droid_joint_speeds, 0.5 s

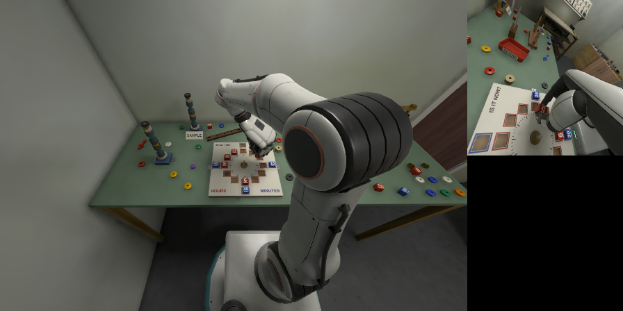R joints -21 9 106 -62 113 103, 481 41 881, 0 0 -100, -41 -91 0, 9, tips 22 45 176, 22 86 178, 9 63 89, -15 60 80, -31 60 72. Torso joints 348. Base. Head 0 50. Camera 18 157 1410, 64 0 -77, 0 -100 0

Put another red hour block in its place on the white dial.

[0.09, 0.04, -0.05, 0.15, 0.33, 0.37, 1.00, 0.000, 0.000, 0.000, 0.000, 0.000, 0.000, 0.000, 0.000, 0.000, 0.000, 0.000, 0.000, 0.000, 0.000, 0.000, 0.000, 0.000, 0.000, 0.000, 0.00, 0.00]
